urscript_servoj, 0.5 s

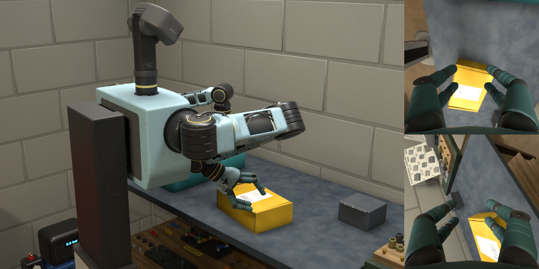R joints 93 7 -124 131 54 -115 -17, 350 -119 1009, 67 -45 -59, -49 33 -81, 50, tips 18 -33 131, 19 33 131, -19 33 131, -19 -33 131. L joints 61 46 -59 110 73 -104 -113, 455 186 1051, 3 0 -100, 98 18 3, 50, tips 19 33 131, 19 -33 131, -19 -33 131, -19 33 131. Torso joints 799. Base. Camera -580 -1222 1669, 53 79 -30, 83 -56 -1
servoj([1.6271, 0.1181, -2.1636, 2.2882, 0.9345, -2.0034, -0.2968]) # right
rq_move(141) # right
set_thumb([0.018, -0.033, 0.131]) # right
set_index([0.019, 0.033, 0.131]) # right
set_middle([-0.019, 0.033, 0.131]) # right
set_ring([-0.019, -0.033, 0.131]) # right
servoj([1.0697, 0.8010, -1.0256, 1.9153, 1.2720, -1.8226, -1.9798]) # left
rq_move(142) # left
set_thumb([0.019, 0.033, 0.131]) # left
set_index([0.019, -0.033, 0.131]) # left
set_middle([-0.019, -0.033, 0.131]) # left
set_ring([-0.019, 0.033, 0.131]) # left
set_torso([0.799])
set_base([0.000, 0.000, 0.0000])

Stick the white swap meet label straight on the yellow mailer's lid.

halt
